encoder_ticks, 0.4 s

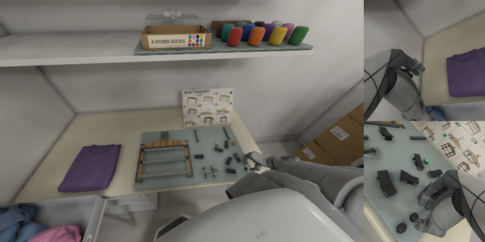R joints -57 66 -8 109 -23 -6 81, 206 -544 819, 0 0 -100, 100 -1 0, 26, tips 15 30 134, 25 72 135, 7 72 135, -11 43 71. L joints 2 77 12 135 65 -82 42, 495 449 1172, 0 0 -100, -100 0 0, 104, tips 9 10 133, 25 -112 135, 6 -113 135, -11 -113 131. Torso joints 835. Base. Head -29 46. Camera 122 -39 1535, 61 -33 -72, -48 -88 0
1404,2794,1958,3288,1781,1976,2972,26,15,30,134,25,72,135,7,72,135,-11,43,71,2068,2919,2187,3587,2788,1116,2526,104,9,10,133,25,-112,135,6,-113,135,-11,-113,131,835,0,0,2048,1722,2568

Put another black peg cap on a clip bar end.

1406,2795,1955,3290,1781,1971,2972,26,15,29,134,25,72,135,7,72,135,-11,43,71,2068,2919,2187,3587,2787,1116,2526,104,9,10,133,25,-112,135,6,-113,135,-11,-113,131,835,0,0,2048,1723,2568
